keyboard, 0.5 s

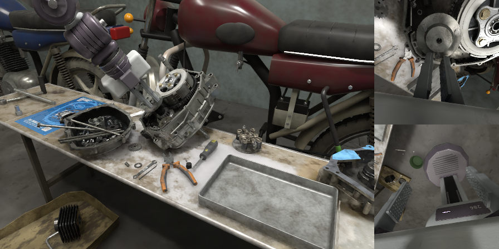R 9 -87 34, 0 100 0, 29 0 -96, 104. L -86 256 597, 54 80 27, 73 -60 32, 14. Camera 406, 0 47 88, 100 0 0

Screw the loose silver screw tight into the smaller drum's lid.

L> d2 r1 w2 k15 q23 l7 x14
